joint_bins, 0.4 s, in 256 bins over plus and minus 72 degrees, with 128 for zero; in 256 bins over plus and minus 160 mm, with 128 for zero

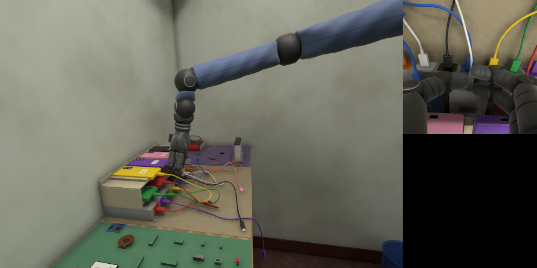R joints 84 21 -100 69 -67 -6 31, 960 -92 869, 17 6 -98, -29 96 1, 2, tips 0 -13 159, 15 10 162, -15 14 162. Torso joints 791. Base. Camera 495 499 1200, 49 -84 -23, -87 -49 -5

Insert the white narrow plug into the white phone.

128 129 128 130 128 127 129 0 128 126 130 128 131 129 128 130 129 128 128 128 128
